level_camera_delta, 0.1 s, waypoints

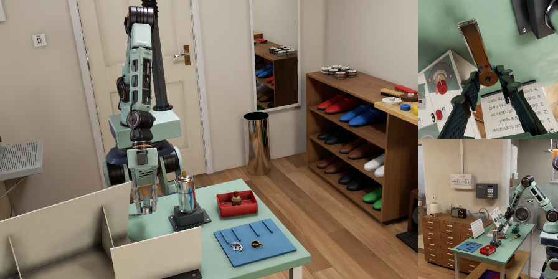R -263 733 1296, 2 86 -51, 99 4 12, 33. Base. Camera 838, -3 37 93, 100 8 0

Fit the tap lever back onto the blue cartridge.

R522419540514501505487 B500500500
